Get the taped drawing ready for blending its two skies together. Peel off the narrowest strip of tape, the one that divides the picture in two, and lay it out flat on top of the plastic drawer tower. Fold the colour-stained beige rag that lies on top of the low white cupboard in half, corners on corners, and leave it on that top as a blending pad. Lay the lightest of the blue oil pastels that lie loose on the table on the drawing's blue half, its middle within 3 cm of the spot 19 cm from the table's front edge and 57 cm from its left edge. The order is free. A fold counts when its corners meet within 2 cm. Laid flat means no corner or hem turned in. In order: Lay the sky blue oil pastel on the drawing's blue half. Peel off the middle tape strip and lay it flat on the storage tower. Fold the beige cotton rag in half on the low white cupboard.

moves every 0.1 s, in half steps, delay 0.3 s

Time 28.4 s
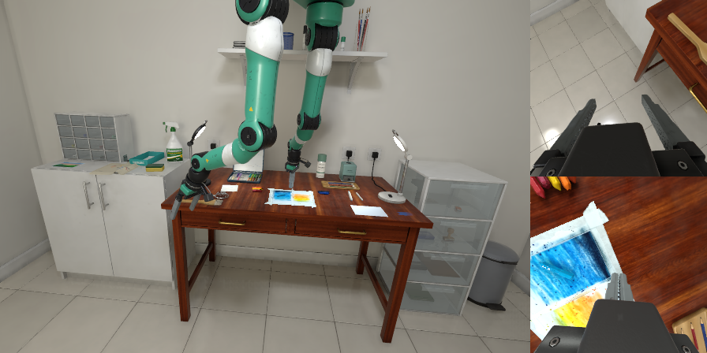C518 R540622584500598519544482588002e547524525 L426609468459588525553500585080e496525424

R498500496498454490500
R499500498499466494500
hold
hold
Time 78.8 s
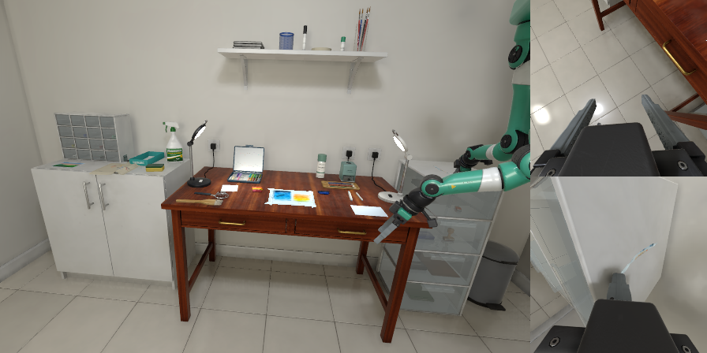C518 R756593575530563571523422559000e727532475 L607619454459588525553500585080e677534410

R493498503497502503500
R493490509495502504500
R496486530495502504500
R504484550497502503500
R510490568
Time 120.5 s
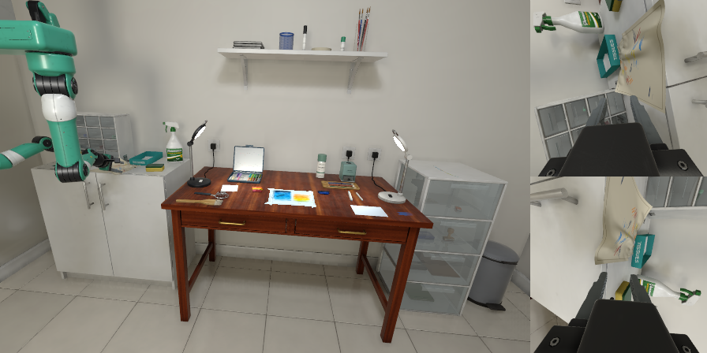C518 R303604591507545589504411545040e321574479 L261590602534541585485591462040e219575493

R496504465497500499500 L484544539490476502500
R494506450 L476564556485466504500
R492508451496500500500 L475568559485462504500
R492516456494500501500 L475566554485464504500
R493526464490500502500 L479558546488468503500
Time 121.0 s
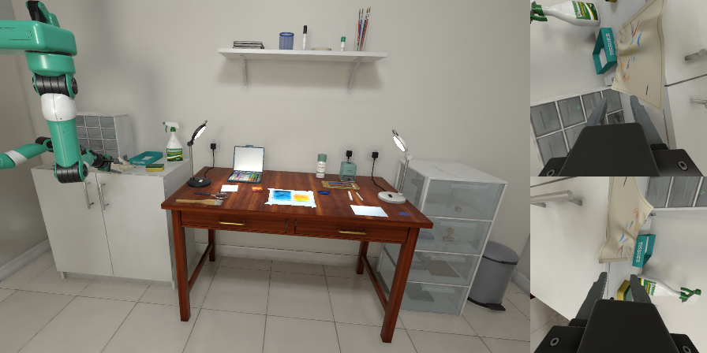C518 R303605587507546588503411546040e322574476 L259595606525545586488589457040e221575497

R494536470487500501500 L487544530492480501500
R495540478486500502500 L493532514
R496532485 L499522503498496501500
R497518493494500501500 L502518495
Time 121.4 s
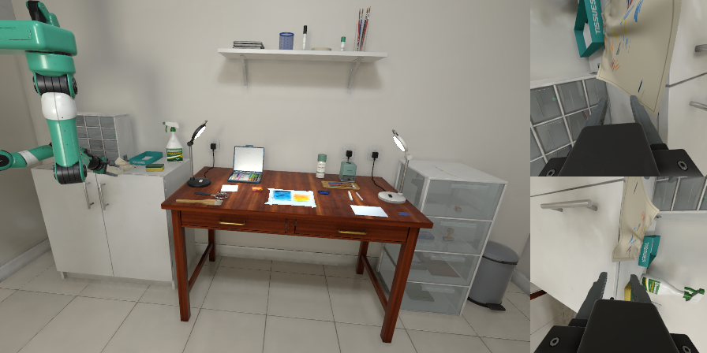C518 R302609580507551586504414551040e325574473 L255606615508552585496586449040e225573506

L510512487
L515506478
L519504472
L520504470
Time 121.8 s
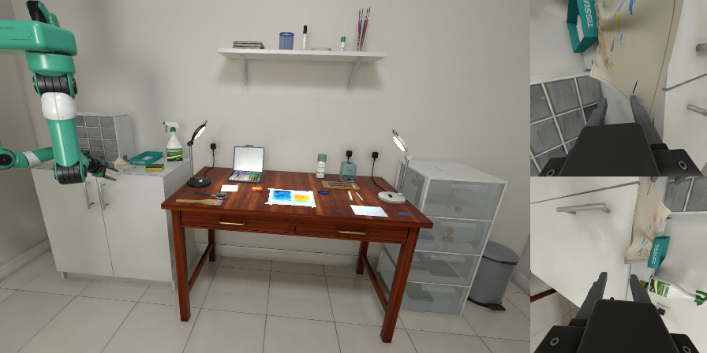C518 R301612578507554584504416554040e325574473 L256608615507552585496586448039e226573506

L520504470
L520502470
L515494474500500500500
L509484476502500499500
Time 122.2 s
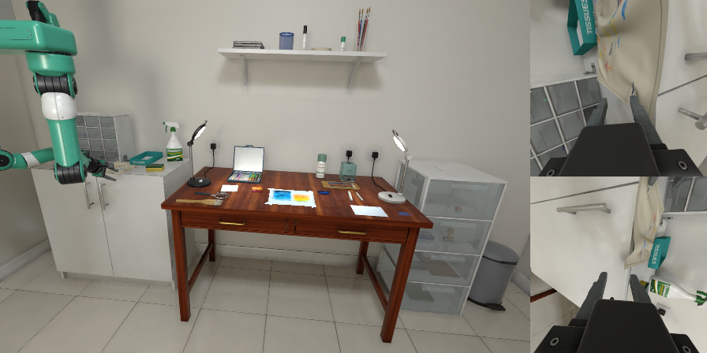C518 R301612579507554584504416554040e325574473 L259608610507552585496586449039e226573504

L501478471506500499500
L492478460508500499500
L484484442509500501500
L478492429508502499500
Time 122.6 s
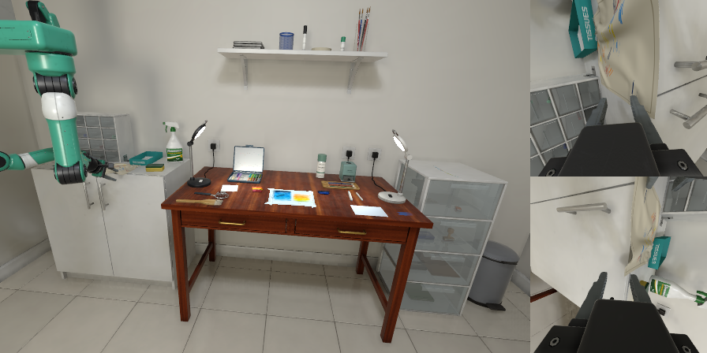C518 R301612579507554584504416554040e325574473 L260606606507551586496586449040e225574501

L478504423504502500500
L478520423497500499500
L483534429489500500500
L484544437483500501500
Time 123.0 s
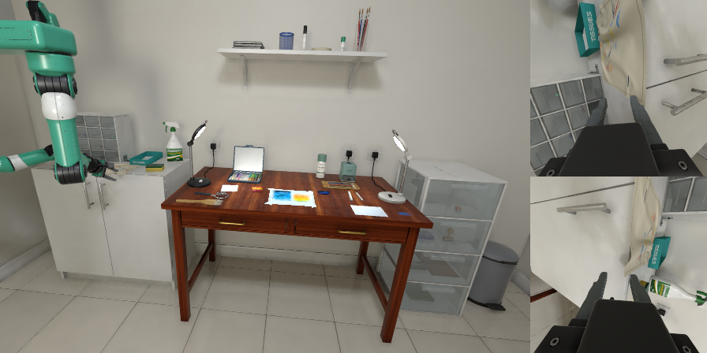C518 R301612578507554584504416554040e325574473 L257605596507547588496588453040e219575491

L490536456486500502500
L494522476
hold
hold
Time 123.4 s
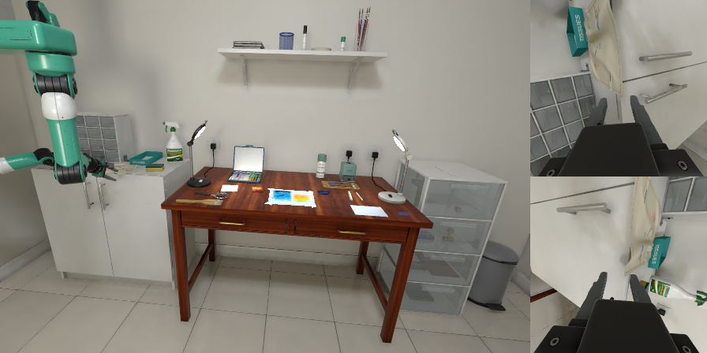C518 R301612578507554584504416554040e325574473 L255611585507553584496585447040e213574485

hold
hold
R504506520 L500506520
R509510542 L500512539
R513512560 L500516555
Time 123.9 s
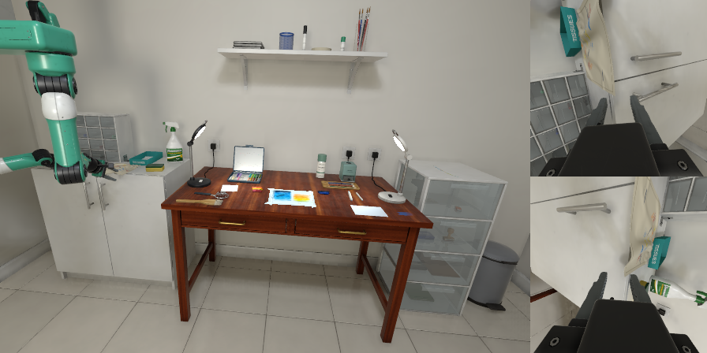C518 R301612578507554584504416554040e325574473 L255611584507554584495584446040e213574484

R512510564 L500514556
R510506553 L503508547
R507504541500500500491 L503504538500500500491
R503500533 L503500532
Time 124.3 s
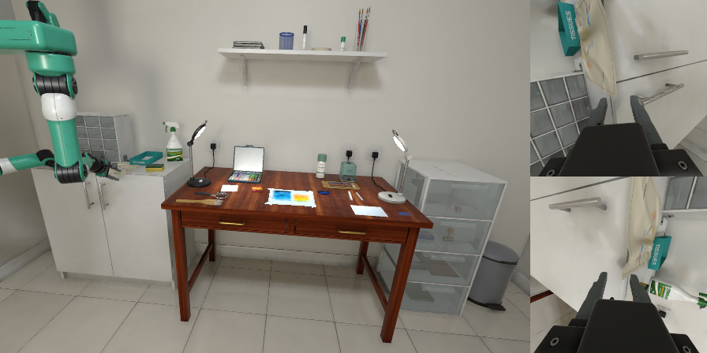C518 R303614586507554584504416554040e321574478 L255614591507554584495584446040e217575489

R503500527 L501500523
R502500519 L500500515
hold
hold
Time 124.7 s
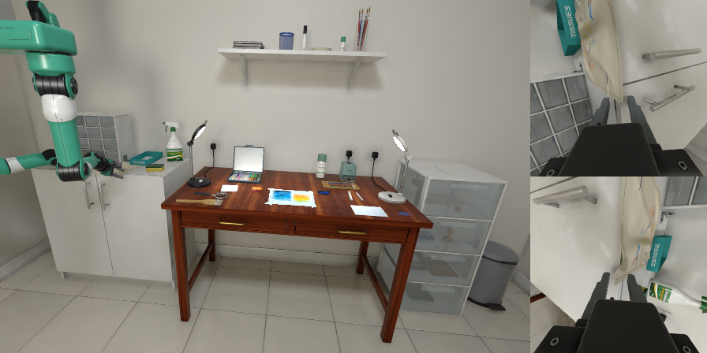C518 R304614592507554584504416554031e319575483 L255614597507554584496584446031e220575493

R500498500500500500491 L500500500500500500491
hold
R499498503
L500498500
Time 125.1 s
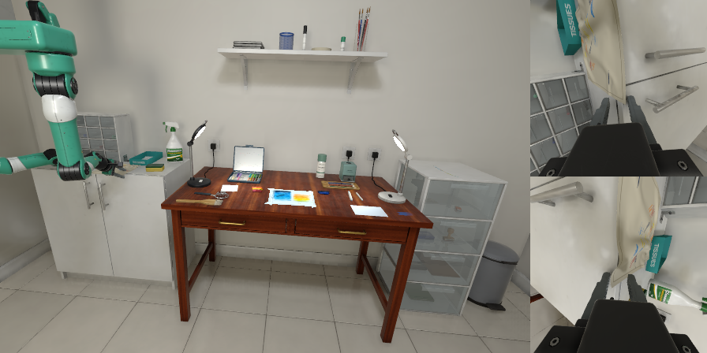C518 R304614594507554584504416554022e319575484 L255614598507554584495584446029e220575494

R498500501500500500491 L500498500500500500491
R500498500
hold
hold
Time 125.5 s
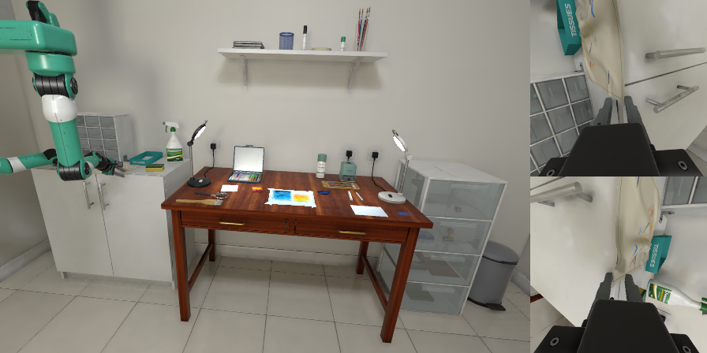C518 R304614594507554584504416554013e319575484 L255614598507554584495584446013e220575494

hold
R500500500500500500487 L501500502500500500487
L501498502
R500498500
hold
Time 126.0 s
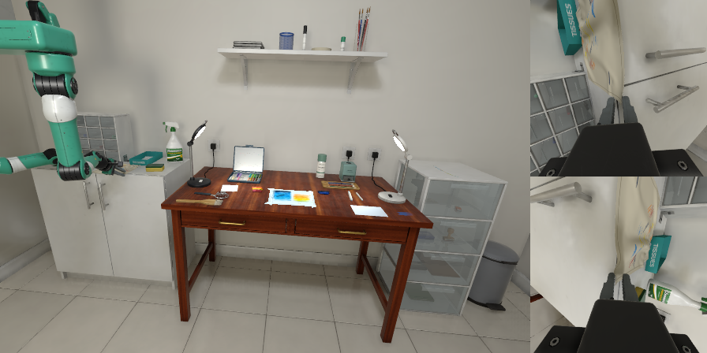C518 R304614594507554584504416554002e319575484 L255614598507554584495584446002e220575494

hold
hold
R501500502
hold
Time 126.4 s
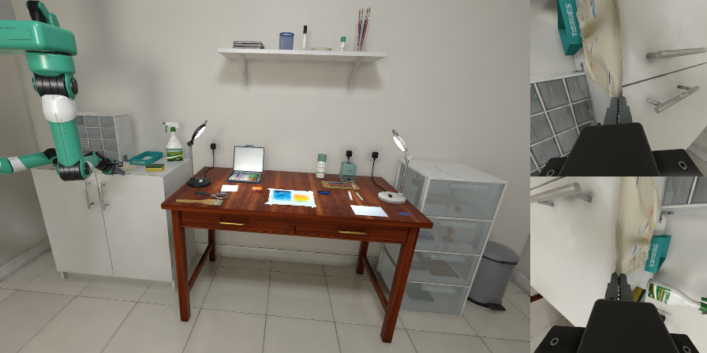C518 R304614594507554584504416554002e319575484 L255613598507554584495584446001e220575494

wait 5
R496486495504500500500 L498486494504500498500
R492474492506500499500 L494474492506500499500
R490464487511500500500 L490464487510500498500
R490462487511500500500 L489462485511500500500
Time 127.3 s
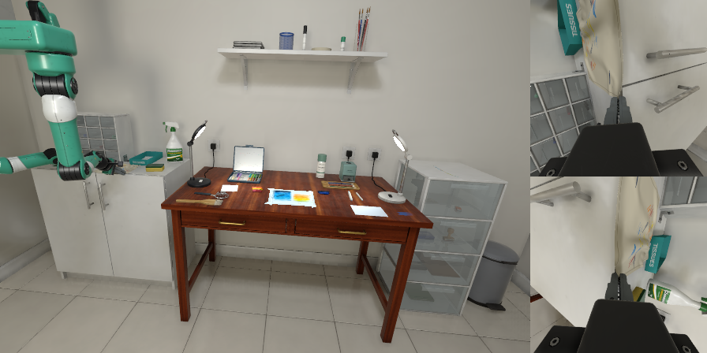C518 R304613594507554584504416554002e319575484 L255613598507554584495584446001e220575494

R490464487511500500500 L489462485511500500500
R490462487511500500500 L489462485511500500500
R488462488511500500500 L487462486511500500500
R490464487510500498500 L487464486510500498500
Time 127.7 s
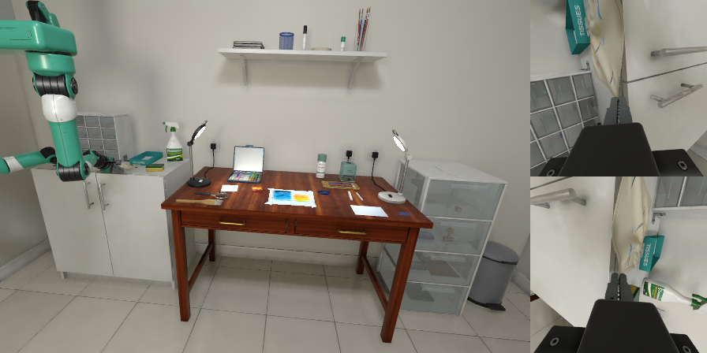C518 R302608592507550587504413549002e320575481 L254608596507550586496587450001e218575490

R492474492 L491474489
R496486495504500500500
hold
hold
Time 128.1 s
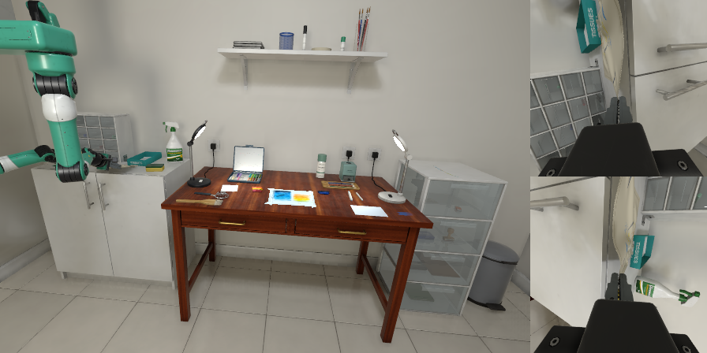C518 R301602590507545589504411545002e321574479 L252602594508545589496589455001e215574486

R500500500
hold
hold
hold
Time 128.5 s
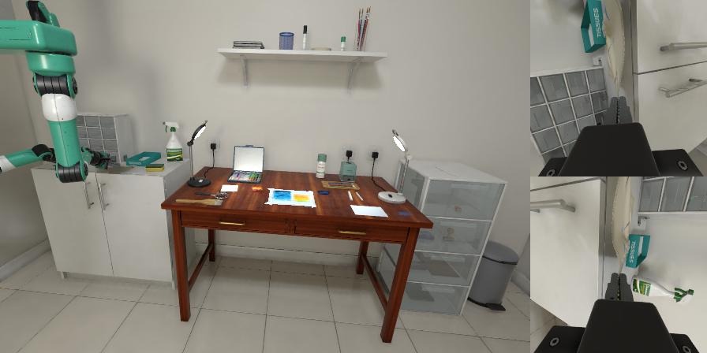C518 R300601590507544590504410543002e321574479 L251601593508544589497590456001e215574486

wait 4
R500498504 L500498504
R502488519502500499500 L502486519503500501500
R501478539 L503472538504498500500
R501470554504500498500 L505460552
R500470561 L506460560504498500500
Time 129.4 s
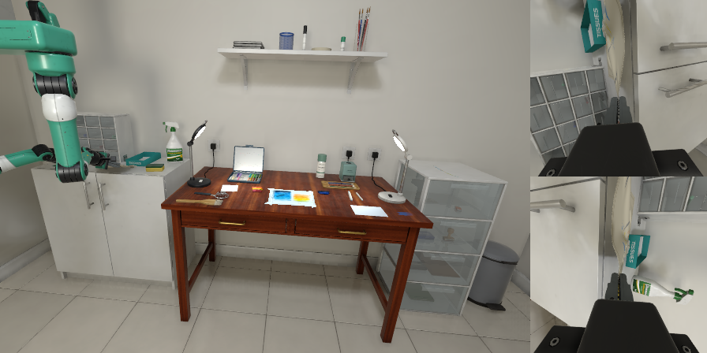C518 R300601590507544590504410543002e321574479 L251601594508544589497590456001e216574486

R502474565 L508466564503500501500
R501480567500500500500 L510474568
R502488571497500499500 L509482572498500501500
R501494574496500500500 L511492576496500500500
